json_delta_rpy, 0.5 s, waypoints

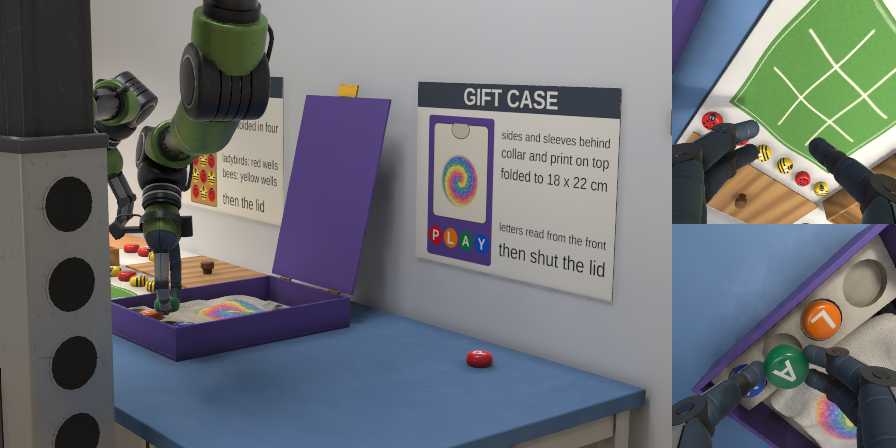R 237 135 74, 7 2 -100, 72 69 6, 31, tips 0 -24 145, 12 25 147, -12 24 146. L 342 433 156, 11 7 -99, -40 92 2, 43, tips 0 30 145, 12 -30 147, -12 -29 147. Base. Camera -824 -1128 454, 75 64 -16, 65 -76 0

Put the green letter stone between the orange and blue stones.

{"right": {"position": {"x": -1.4, "y": -1.3, "z": -14.9}, "rotation": {"roll": -1.1, "pitch": 0.4, "yaw": 0.0}, "grip": 0.13, "thumb": {"thumb_x": 0.0, "thumb_y": 12.9, "thumb_z": -4.0}, "index": {"index_x": 0.0, "index_y": -10.8, "index_z": -2.8}, "middle": {"middle_x": 0.0, "middle_y": -9.9, "middle_z": -2.9}}, "left": {"position": {"x": 0.0, "y": -0.1, "z": 0.1}, "thumb": {"thumb_x": 0.0, "thumb_y": 0.2, "thumb_z": 0.0}, "index": {"index_x": 0.0, "index_y": -0.1, "index_z": 0.0}, "middle": {"middle_x": 0.0, "middle_y": -0.1, "middle_z": -0.1}}}
